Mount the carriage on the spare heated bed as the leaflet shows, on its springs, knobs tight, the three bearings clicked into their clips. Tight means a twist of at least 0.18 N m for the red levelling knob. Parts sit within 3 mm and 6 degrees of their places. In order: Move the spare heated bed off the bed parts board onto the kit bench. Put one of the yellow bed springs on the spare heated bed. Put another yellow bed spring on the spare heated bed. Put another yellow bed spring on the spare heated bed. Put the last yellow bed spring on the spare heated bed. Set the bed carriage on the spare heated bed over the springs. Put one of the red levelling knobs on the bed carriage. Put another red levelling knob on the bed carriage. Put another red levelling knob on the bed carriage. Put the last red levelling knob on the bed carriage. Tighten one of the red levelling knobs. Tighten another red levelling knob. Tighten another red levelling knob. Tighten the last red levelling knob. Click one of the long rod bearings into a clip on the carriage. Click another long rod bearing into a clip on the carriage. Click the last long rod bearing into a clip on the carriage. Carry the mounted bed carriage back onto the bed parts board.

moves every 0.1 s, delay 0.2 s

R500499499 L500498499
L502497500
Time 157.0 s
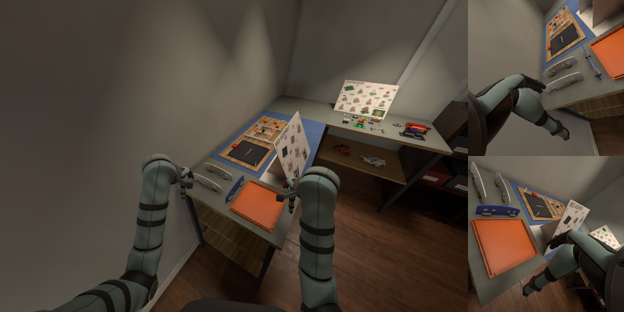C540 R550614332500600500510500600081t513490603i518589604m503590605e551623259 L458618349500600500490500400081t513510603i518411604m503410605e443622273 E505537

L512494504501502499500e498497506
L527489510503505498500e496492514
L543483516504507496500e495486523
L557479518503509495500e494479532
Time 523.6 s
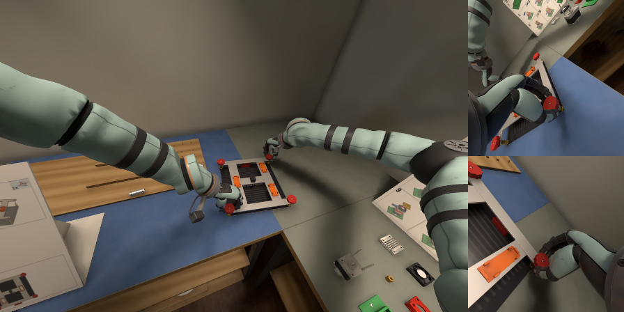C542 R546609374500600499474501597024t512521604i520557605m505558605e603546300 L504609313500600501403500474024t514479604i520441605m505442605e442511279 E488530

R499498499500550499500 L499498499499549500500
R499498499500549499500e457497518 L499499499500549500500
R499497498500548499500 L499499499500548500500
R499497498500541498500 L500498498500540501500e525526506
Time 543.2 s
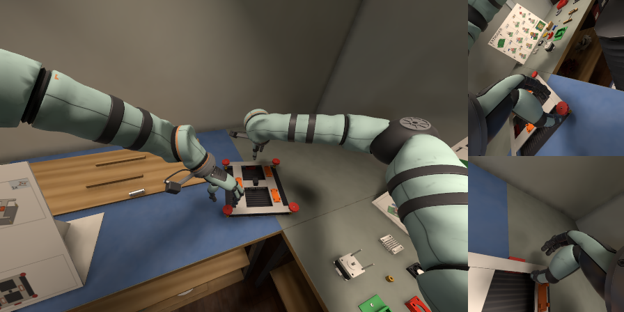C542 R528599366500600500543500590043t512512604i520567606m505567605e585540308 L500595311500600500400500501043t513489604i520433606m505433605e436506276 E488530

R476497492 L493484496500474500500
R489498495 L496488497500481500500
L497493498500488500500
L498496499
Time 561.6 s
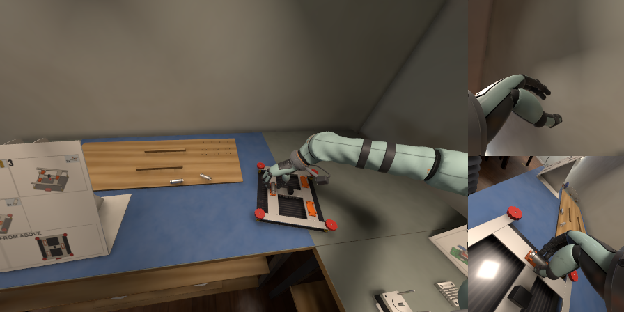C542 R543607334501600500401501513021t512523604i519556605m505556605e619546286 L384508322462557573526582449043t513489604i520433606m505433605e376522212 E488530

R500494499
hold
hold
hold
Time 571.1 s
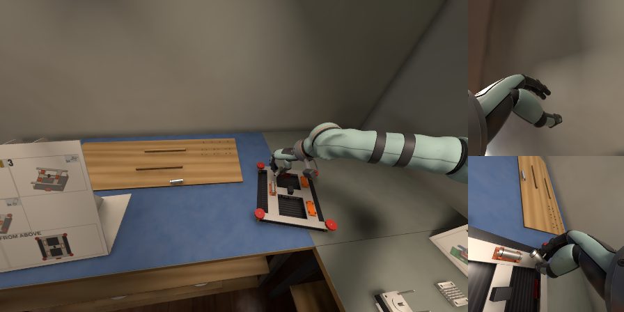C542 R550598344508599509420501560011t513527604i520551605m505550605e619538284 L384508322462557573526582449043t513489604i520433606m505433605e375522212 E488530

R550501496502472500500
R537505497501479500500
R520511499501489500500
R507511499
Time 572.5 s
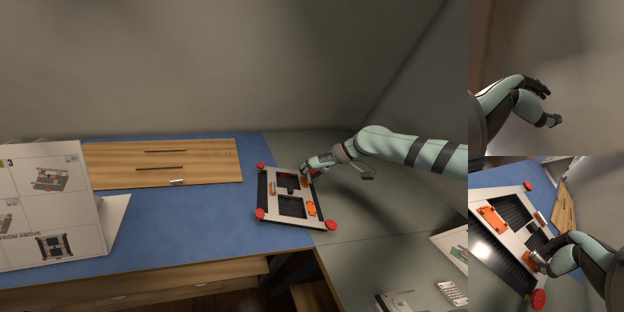C542 R575603342503599516401500515010t512528604i520551605m505550605e627538272 L384508322462557573526582449043t513489604i520433606m505433605e375522213 E488530

R500499499500500500500
hold
R499502500500499500500
R498505502500497500500e496503508
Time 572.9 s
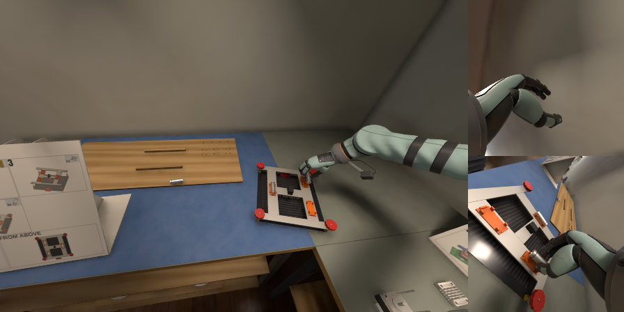C542 R575603342503599516401500514010t512528604i520551605m505550605e627538272 L384508322462557573526582449043t513489604i520433606m505433605e375522212 E488530

R499506501
R500505500
R500505499
R500504498
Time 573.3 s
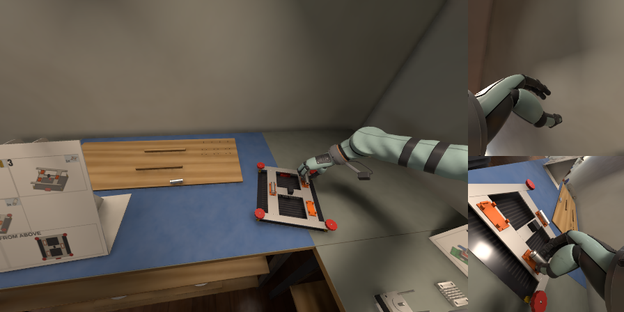C542 R574606343502599515401500512010t512528604i520551605m505550605e626539273 L384508322462557573526582449043t513489604i520433606m505433605e375522212 E488530

R500502498
R499500497
R500500498496500500500
R500500500491500501500
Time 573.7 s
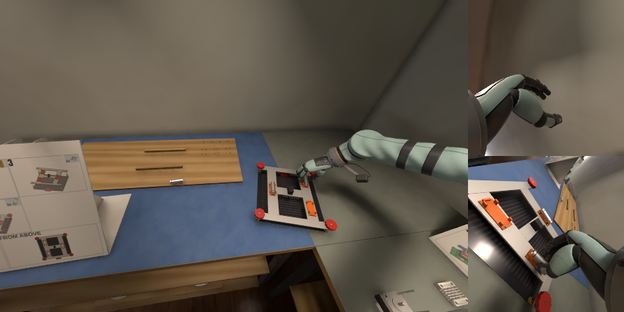C542 R574608343502599515401500512010t512528604i520551605m505550605e626539274 L384508322462557573526582449043t513489604i520433606m505433605e375522212 E488530

R500501501490500501500
R500501501491500501500
hold
hold
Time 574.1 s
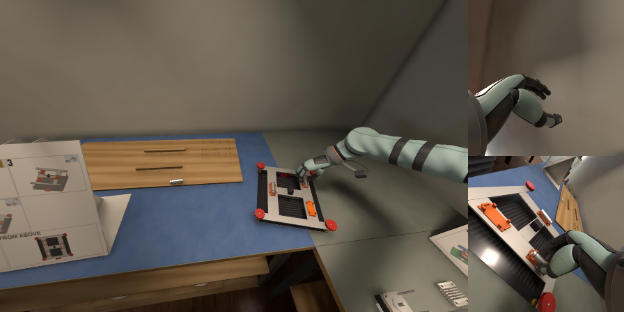C542 R574609343501600503401501512010t512528604i520551605m505550605e624541277 L384508322462557573526582449043t513489604i520433606m505433605e375522212 E488530

R500498499500500500500
hold
hold
Rt501508498i500496499m500495498
Rt500503499i500499499m500498499
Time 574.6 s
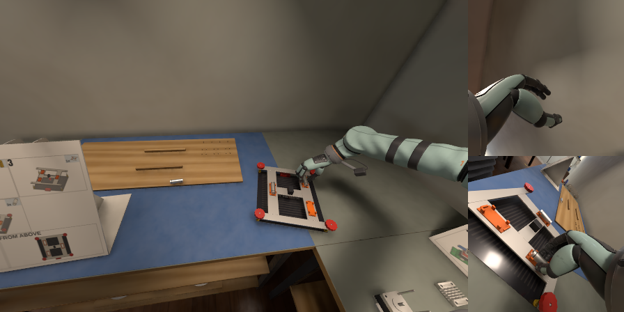C542 R574609343501600501401500512010t512528604i520551605m505550605e624542279 L384508322462557573526582449043t513489604i520433606m505433605e375522212 E488530

Rt500499500i500501500m500501500
Rt500499500
Rt500499500i500502500m500502500
Rt500498500i500503500m500503500
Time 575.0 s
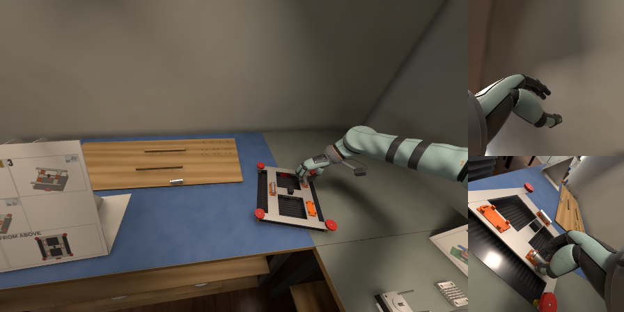C542 R574609343501600501401501512012t512526604i520551605m505551605e624542279 L384508322462557573526582449043t513489604i520433606m505433605e375522212 E488530

Rt500498500
Rm500502500
Rm500502500
Rt500499500i500501500
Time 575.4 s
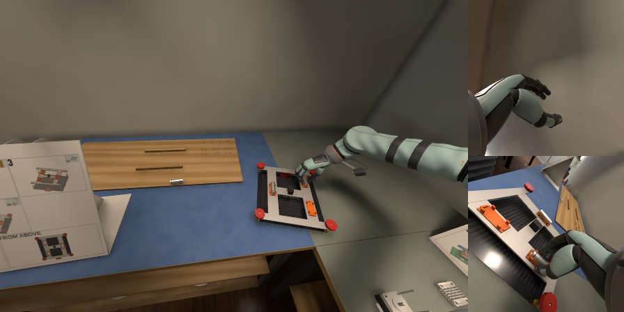C542 R574609343501600501401501512017t512524604i520554605m505554605e624542279 L384508322462557573526582449043t513489604i520433606m505433605e375522212 E488530

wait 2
R500497499
R500492499499500500500
R500488498
R500488499
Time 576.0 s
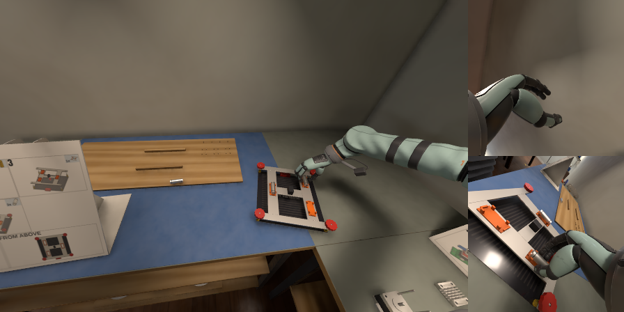C542 R574608343501600500401501512020t512523604i520556605m505556605e624542279 L384508322462557573526582449043t513489604i520433606m505433605e375522212 E488530

R500490499
R500493499
hold
hold
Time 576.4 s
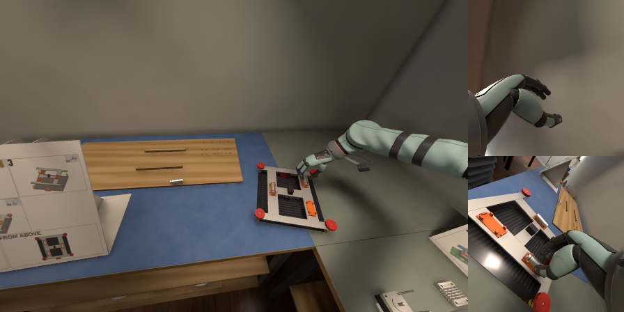C542 R574604343501600500401501512020t512523604i520556605m505556605e624541278 L384508322462557573526582449043t513489604i520433606m505433605e375522212 E488530

hold
R500500499t501504501i500496501m500494500
R500501499
Rt501504500i500495500m500494500
Rt500506500i500493500m500494500
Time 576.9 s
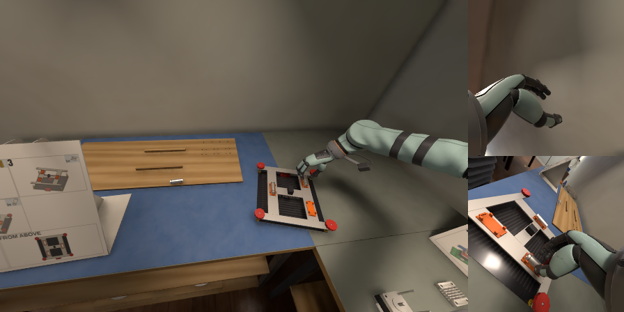C542 R574604343501600500401501512017t512525605i520554606m505553606e624541278 L384508322462557573526582449043t513489604i520433606m505433605e375522212 E488530

R500499499t500506500i500493500m500494500
R500500499t500505500i500494500m500494500
R500502499t500506499i500494499m500495499
R500503499t500504499i500497499m500499499
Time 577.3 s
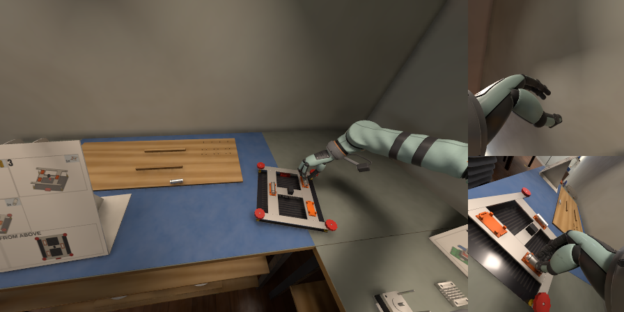C542 R574604343501600500401501512003t513531605i520547606m505546606e624541278 L384508322462557573526582449043t513489604i520433606m505433605e375522212 E488530

R500504499t500506498i499496498m500497498
R501506498t501510496i498495498m500496498
R501507498t502515494i498493497m499494497
R501509499t501510497i499496499m500496499
